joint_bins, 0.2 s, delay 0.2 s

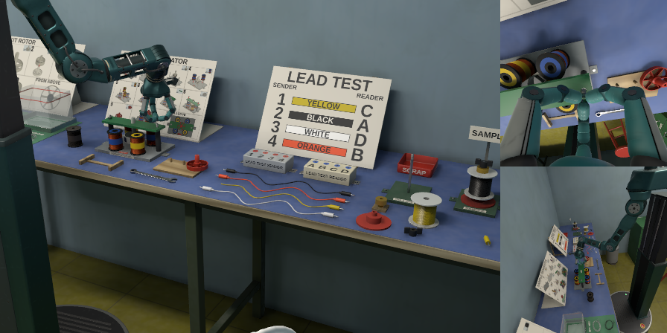R joints 39 18 78 39 -88 102, 447 -208 117, 0 0 -100, -76 -65 0, 8, tips 0 -12 135, 11 6 135, -11 6 135. Torso joints 835. Base. Camera -1323 -1158 791, 87 30 -39, 33 -94 0

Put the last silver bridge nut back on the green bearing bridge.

128 128 125 128 130 126 0 128 128 128 128 128 128 128 128 128 128 128 128 128
